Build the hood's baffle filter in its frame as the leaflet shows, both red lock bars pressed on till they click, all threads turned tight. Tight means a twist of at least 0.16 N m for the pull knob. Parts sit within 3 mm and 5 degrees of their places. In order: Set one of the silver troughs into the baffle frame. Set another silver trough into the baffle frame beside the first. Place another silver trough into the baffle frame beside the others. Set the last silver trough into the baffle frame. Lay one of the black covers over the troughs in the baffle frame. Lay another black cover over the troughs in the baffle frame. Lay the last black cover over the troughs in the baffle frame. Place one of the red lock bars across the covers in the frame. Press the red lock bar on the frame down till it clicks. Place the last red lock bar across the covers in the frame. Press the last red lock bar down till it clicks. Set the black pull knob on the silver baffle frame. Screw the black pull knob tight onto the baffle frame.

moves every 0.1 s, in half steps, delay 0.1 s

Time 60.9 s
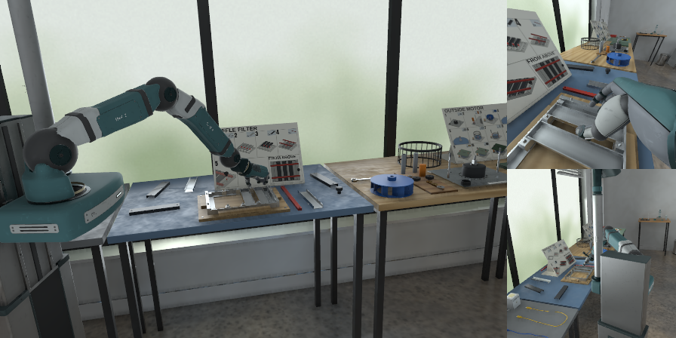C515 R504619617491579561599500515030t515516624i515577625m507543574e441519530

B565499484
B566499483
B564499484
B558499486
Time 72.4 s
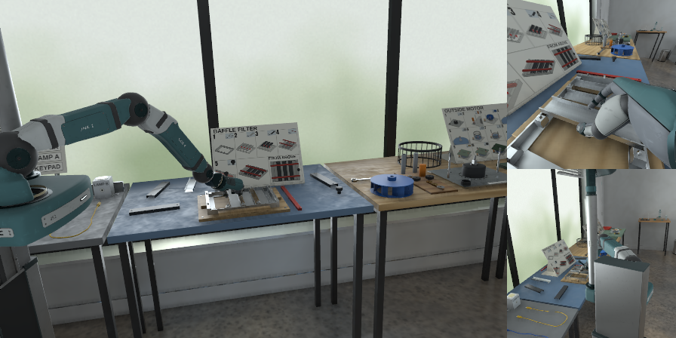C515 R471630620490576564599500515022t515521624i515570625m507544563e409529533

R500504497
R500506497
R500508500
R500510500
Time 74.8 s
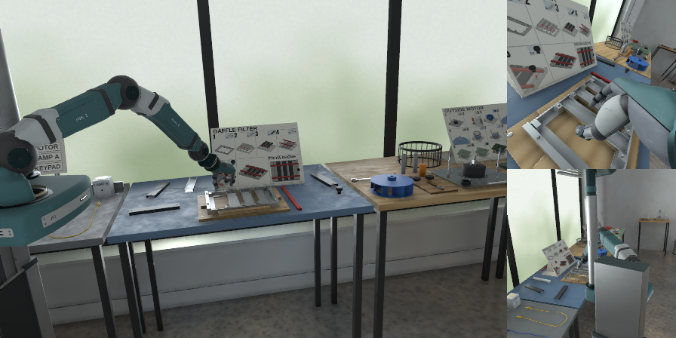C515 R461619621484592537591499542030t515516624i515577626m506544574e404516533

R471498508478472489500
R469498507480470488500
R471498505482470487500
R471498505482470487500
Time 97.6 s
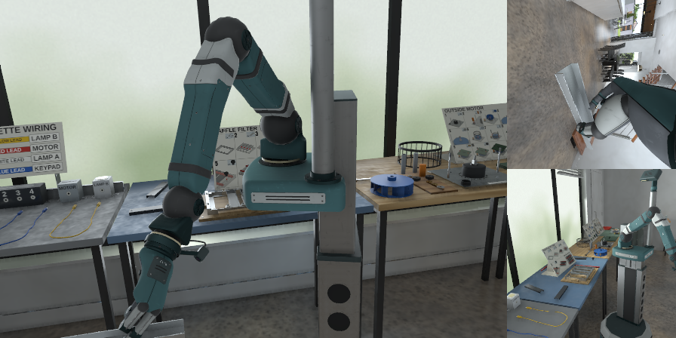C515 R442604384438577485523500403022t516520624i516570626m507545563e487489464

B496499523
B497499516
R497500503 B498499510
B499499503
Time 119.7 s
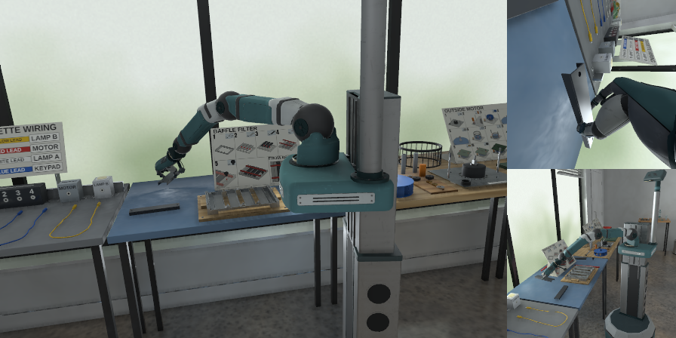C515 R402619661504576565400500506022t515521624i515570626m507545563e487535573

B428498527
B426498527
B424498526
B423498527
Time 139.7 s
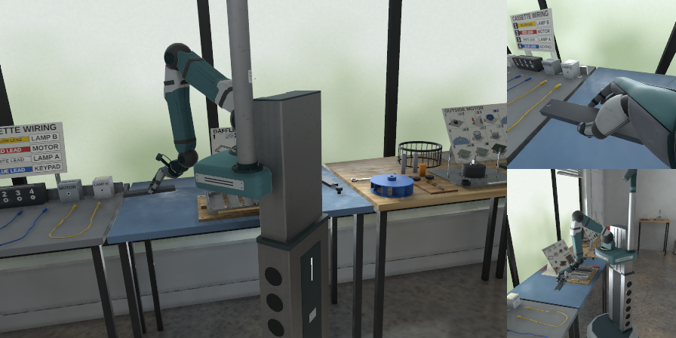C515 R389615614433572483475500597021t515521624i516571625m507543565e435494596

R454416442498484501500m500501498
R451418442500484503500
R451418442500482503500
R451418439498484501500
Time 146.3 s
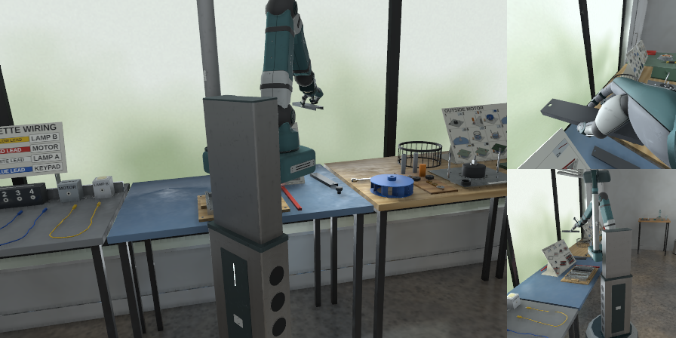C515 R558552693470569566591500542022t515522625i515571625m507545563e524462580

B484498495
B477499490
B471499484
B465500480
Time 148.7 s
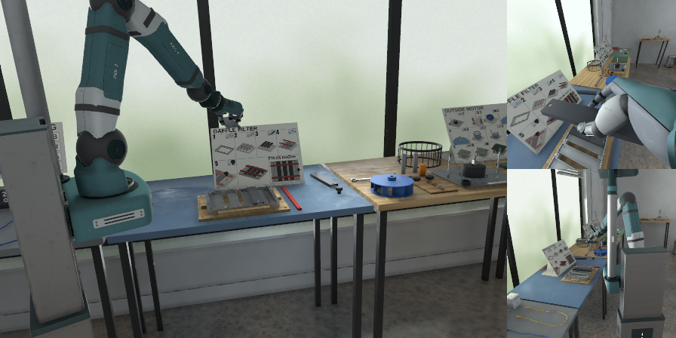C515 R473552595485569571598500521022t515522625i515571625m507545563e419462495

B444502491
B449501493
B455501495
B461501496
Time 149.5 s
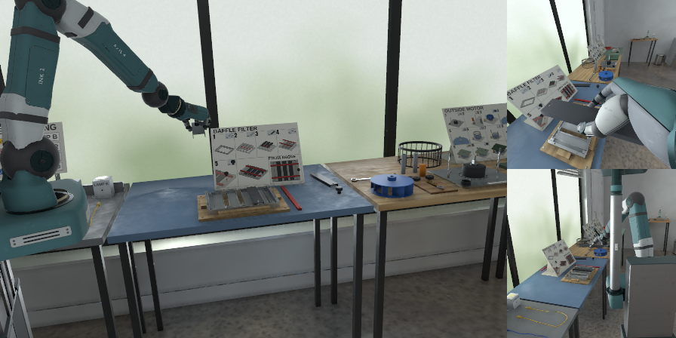C515 R447552574488569571599500516022t514522625i515571625m507545563e385462475

B493500500
hold
Rt502514497
hold
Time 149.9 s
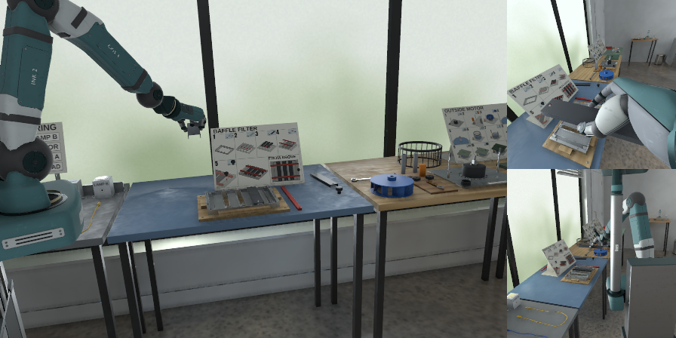C515 R446552574488569571599500517022t515522625i515571625m507545563e383462475

hold
hold
hold
hold
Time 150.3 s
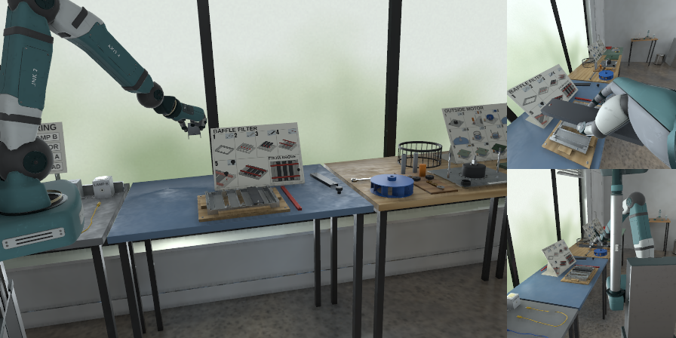C515 R446552574488569571599500516022t515522625i515571625m507545563e383462475

hold
hold
R509516511
R517536525500500500500
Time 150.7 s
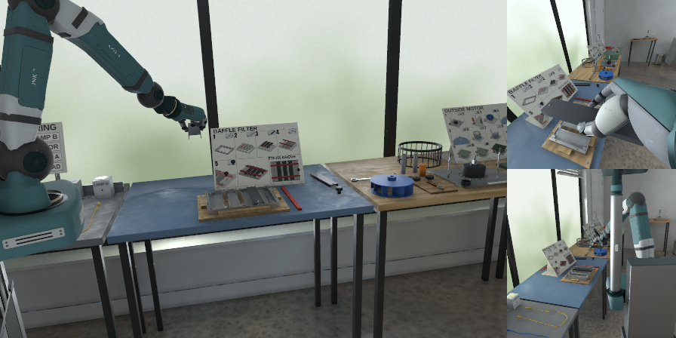C515 R447553574488569571599500516022t515522625i515571625m507545563e384463476

R528560541
R534570549
R538578554
R541580554
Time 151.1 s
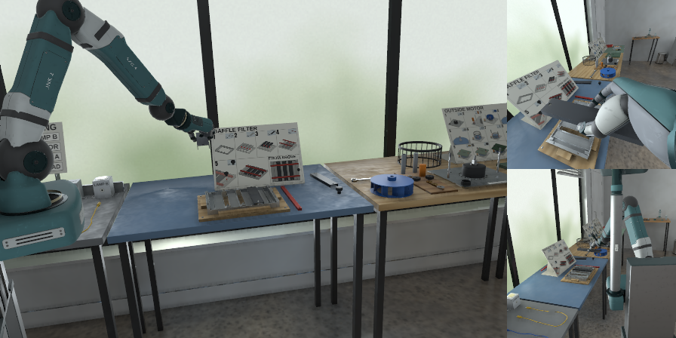C515 R453567584488569571599501517022t515522625i515571625m507545563e394470490

R541582554
R541582554
R541582554500500500500
R542582556
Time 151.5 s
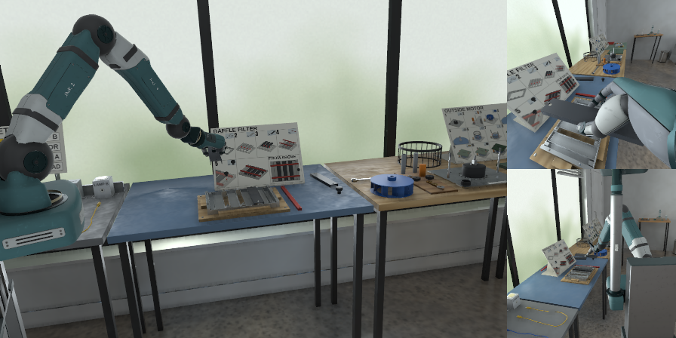C515 R461584595487569571599501517022t515522625i515571625m507545563e405483504

R544582555
R544582555501502502500
R543580553
R543580553
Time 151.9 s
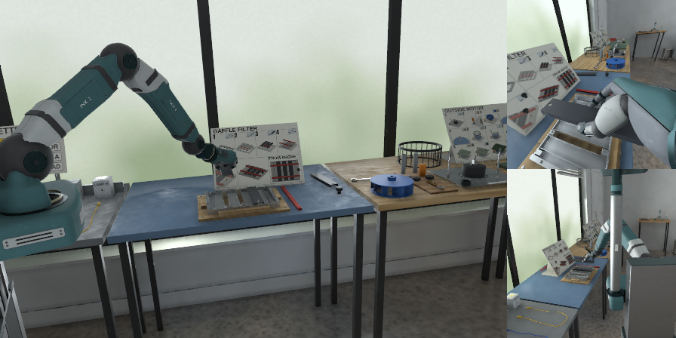C515 R469600607487569571599502517022t515522625i515571625m507545563e413500515

R543582553
R541582551
R534580542
R528574531
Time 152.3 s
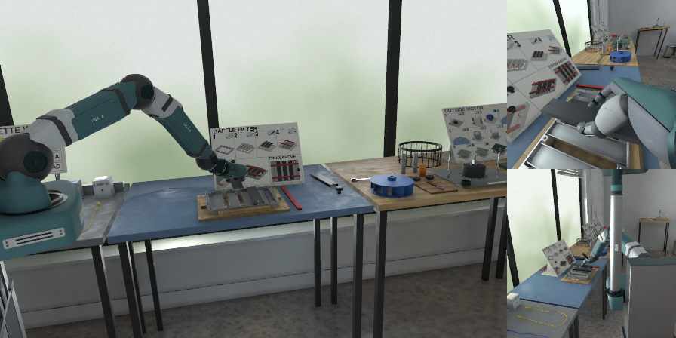C515 R477617618487569571599502517022t515522625i515571625m507545563e418521523

R518560516
R509544505
R503522497
hold
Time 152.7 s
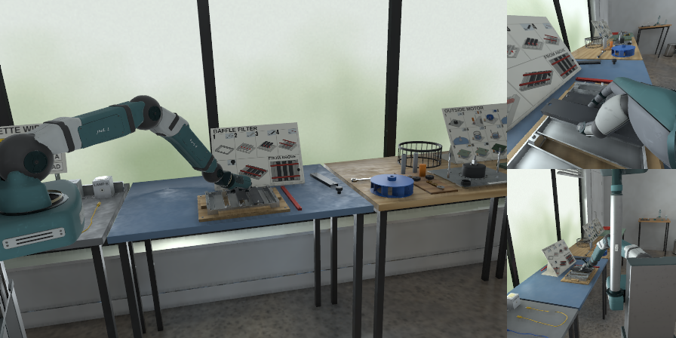C515 R479627620487569571599502516022t515522625i515571625m507545563e420532525

R502500499
R502500499
hold
hold
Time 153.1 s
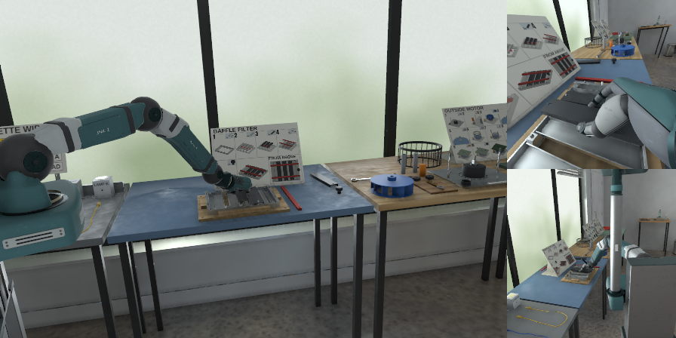C515 R479627620487569571599502516022t515522625i515571625m507545563e420532525

hold
R499498498
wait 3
R500502500
R500506500498500501500
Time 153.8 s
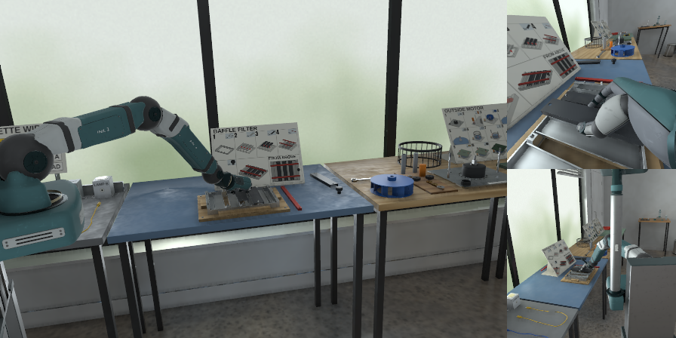C515 R479627620487569571599502516022t515522625i515571625m507545563e420531524

R498508501
R498508501
R500508500
R500508500
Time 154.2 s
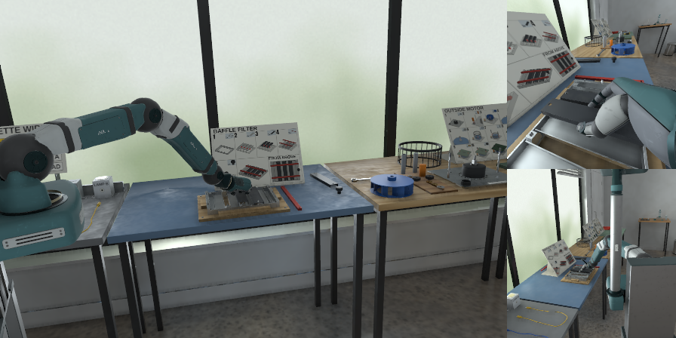C515 R478629620487569571599502516022t515522625i515571625m507545563e420533525

R502506499
R500504497
R500504497
R500504497
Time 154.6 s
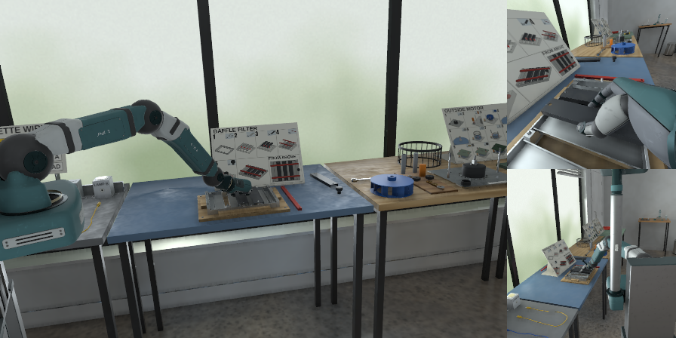C515 R479630620487569571599502516022t515522625i515571625m507545563e420534525

R500506497
R500506497
R500508497
R499508498
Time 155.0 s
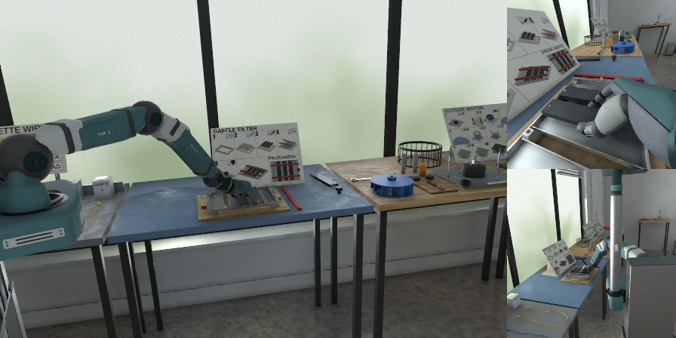C515 R479631620487569571599502516022t516522625i515571625m507545563e420535525

R500506500
hold
hold
R499500498t500510498i501489498
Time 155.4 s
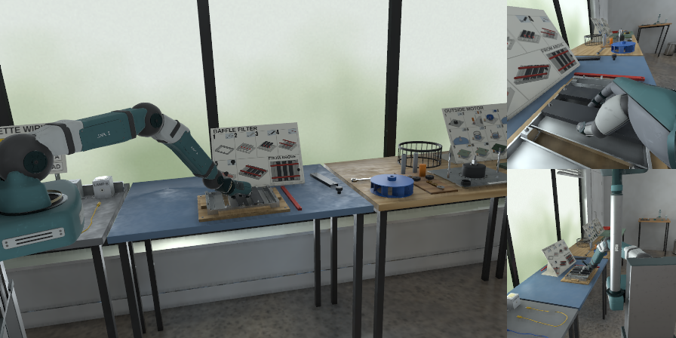C515 R479632620487569571599502516022t516522625i515571625m507545563e420536525

R499498498t500504499i500496499
Rt500499500i500501500
R499496498t500497500i500503500
R499482498t500495500i500505500
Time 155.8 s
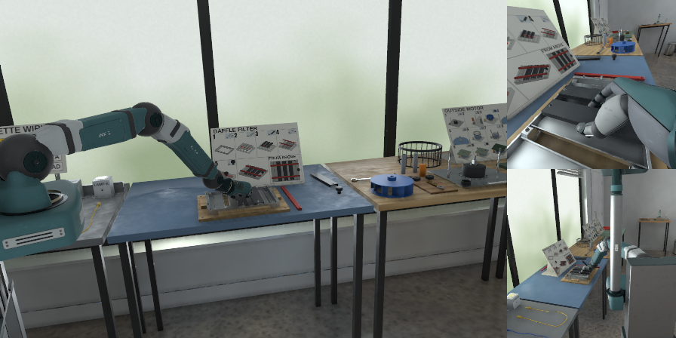C515 R478632620487569571599502516025t516520625i515574626m507545563e420535525

R500464500t500495500i500505500m500499505
R500446500t500497500i500503500m500498507
R500440500497498500500m500498507
R500452503490494498500t499500500m500500506
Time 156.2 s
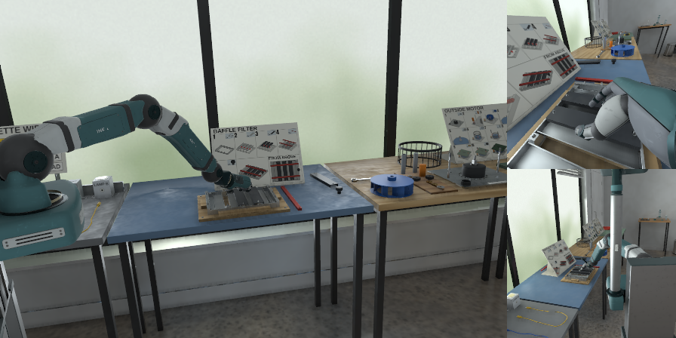C515 R478623620487570570599502517030t515516625i515578626m507543569e419527524

R500472503485490494500
R500488503485490494500t500501500m499500503
R500496503488492494500
Rm500500501
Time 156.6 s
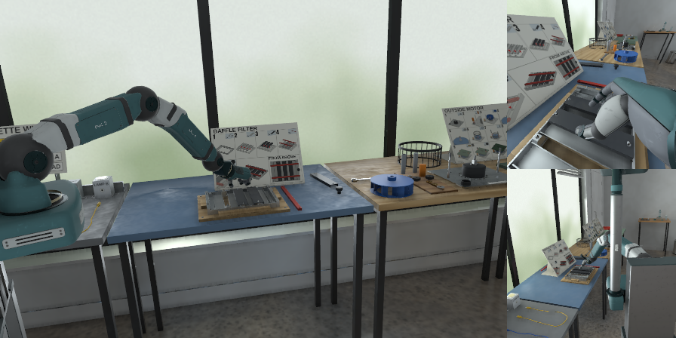C515 R478619620485577563597500523030t515516625i515578626m506543574e419524523

R500500500499498498500
hold
hold
B502500500
B507500501
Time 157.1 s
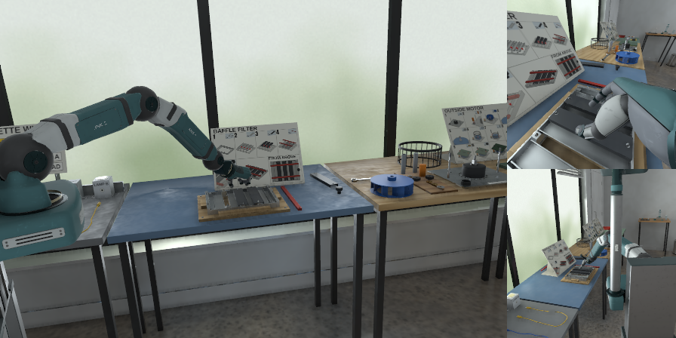C515 R478619620485577562597500524030t515516625i515578626m506544574e419524523

B515500501
B525500501
B533500500
B541500501
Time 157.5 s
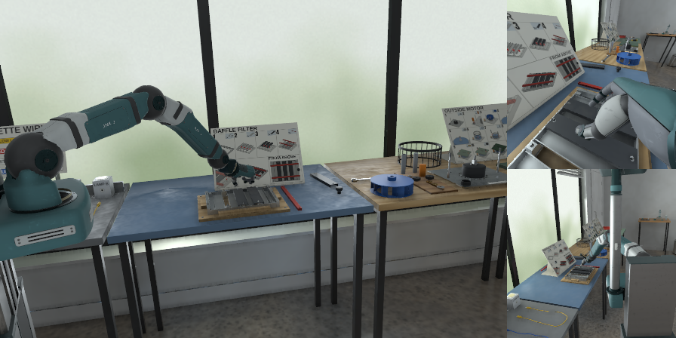C515 R486619625485577562597500524030t515516625i515578626m506544574e427524528

B548500501
B554500502
B560500502
B565500503
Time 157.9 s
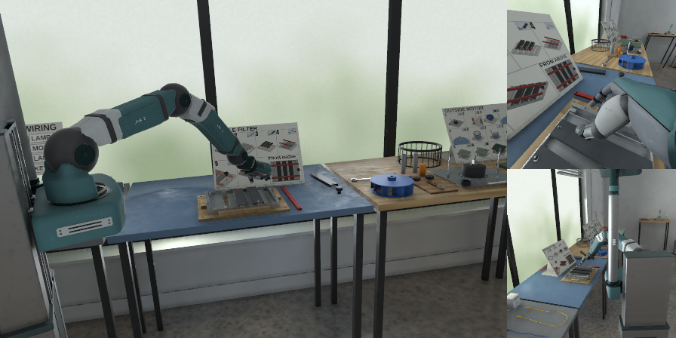C515 R504619635485577562597500525030t515516625i515578626m506544574e446524538

B569500503
B572500504
B575500504
B575500504
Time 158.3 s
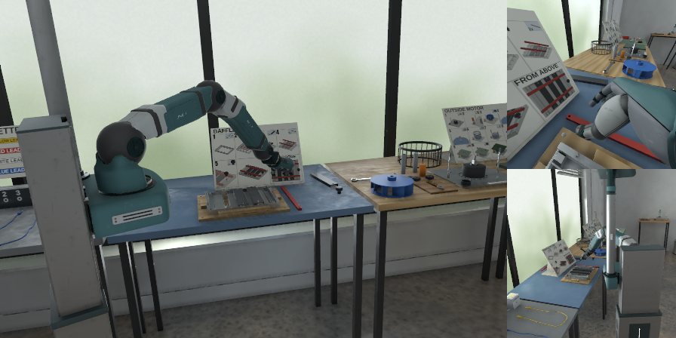C515 R525619647484577562597500525030t515516625i515578626m506544574e464524548

B575500504
B574500504
B573500504
B569500504
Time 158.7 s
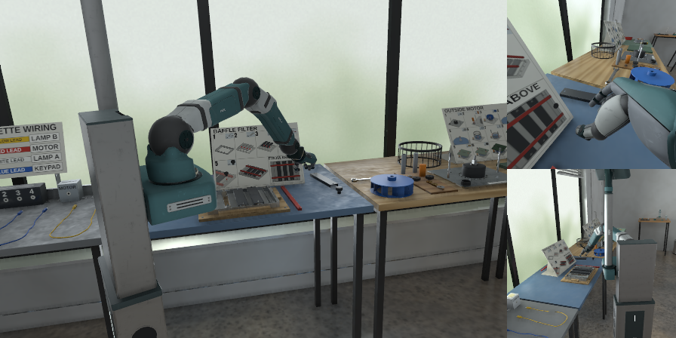C515 R551619662483577561597500526030t515516625i515578626m506544574e491524563

B565500504
B560500503
B555500503
B548500503
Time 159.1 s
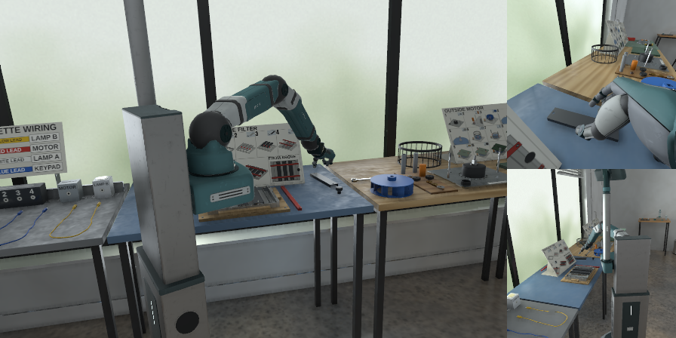C515 R575619677483577561596500527030t515516625i515578626m506544574e519524579

B541500502
B533500501
B525500501
B517500501
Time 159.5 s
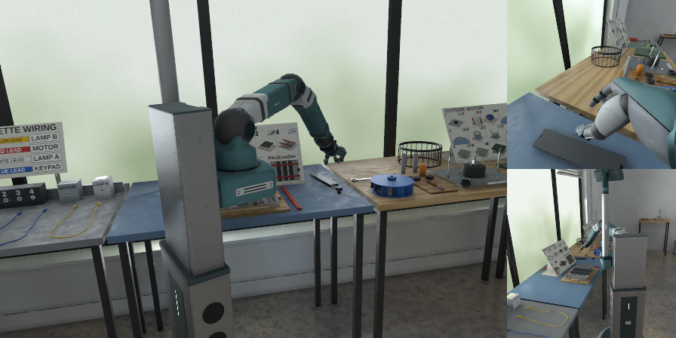C515 R587620685482577561596500528030t515516625i515578626m506544574e531524586

hold
hold
hold
hold
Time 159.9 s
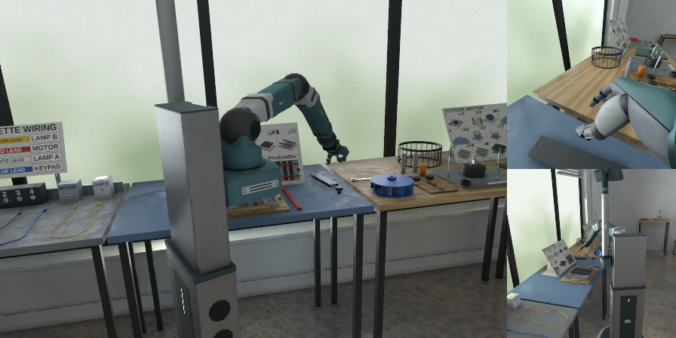C515 R588619686482577561596500528030t515516625i515578626m506544574e533524587

hold
hold
hold
R478500495500498500500t500497500i500503500
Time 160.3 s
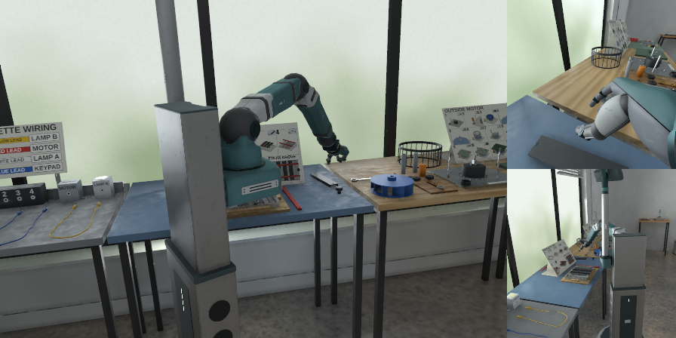C515 R588619686482577561596500528030t515516625i515578626m506544574e533524587

R457502488500496500500t500494500i500506500
R436508485501494502500
R432514483503494500500
R453528489
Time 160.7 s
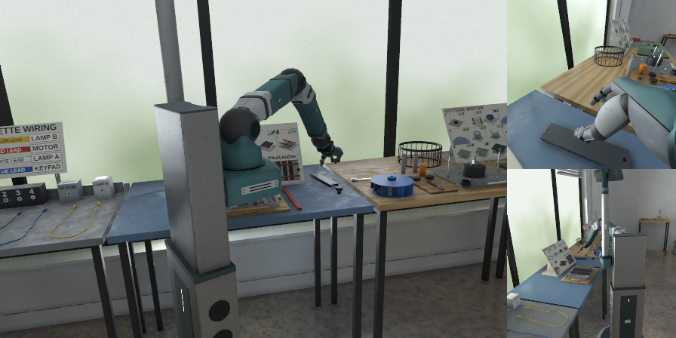C515 R577621683480576561595500531038t515511625i515583626m506544574e529519587

R479534496500498500500
R493526501
hold
hold
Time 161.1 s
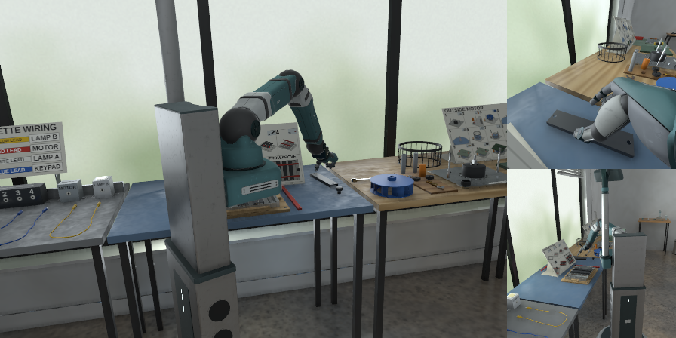C515 R574626682479576561595500532038t515511625i515584626m506544574e529521588

hold
R500518500
R498536501
R498548501
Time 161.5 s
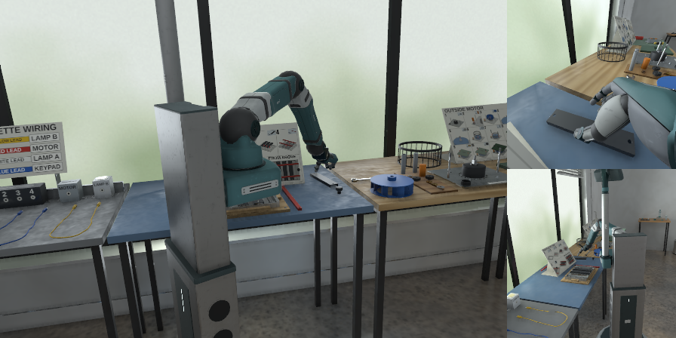C515 R574629682479576561595500532038t515510625i515584626m506544574e529524589

R500546500
R500540497
R500532497
R500520500
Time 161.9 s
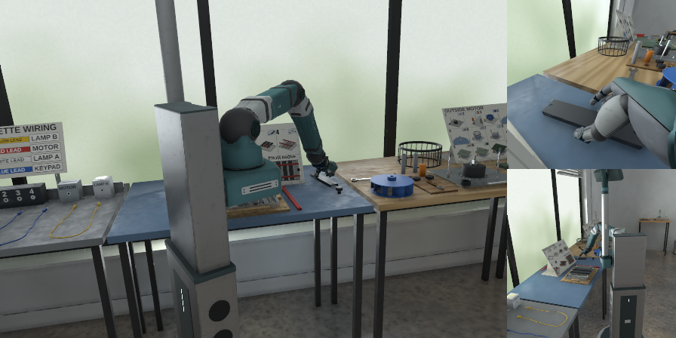C515 R574637682479576561595500532038t515510625i515584626m506544574e530531590

R500508500
hold
hold
Rt500506500i500495500
R500498500500500500500
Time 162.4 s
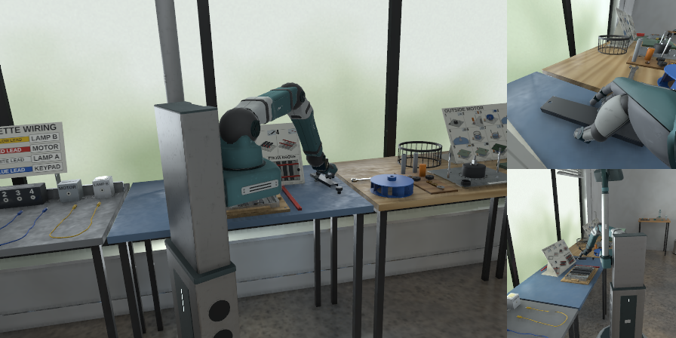C515 R574638682479576561595500532038t515511625i515583626m506544574e530532590

Ri500495500
Rt500504500i500495500
Rt500503500i500495500
Rt500503500i500494500
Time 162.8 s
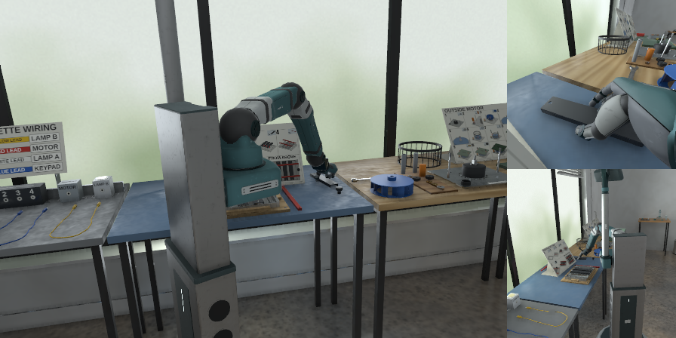C515 R574638682479576561595500532028t515517625i515576626m506544574e530532590

Rt500504500i500494500
Rt500505500i500494500
Rt500500499i500498500
Rt500505499i501494499m500500499
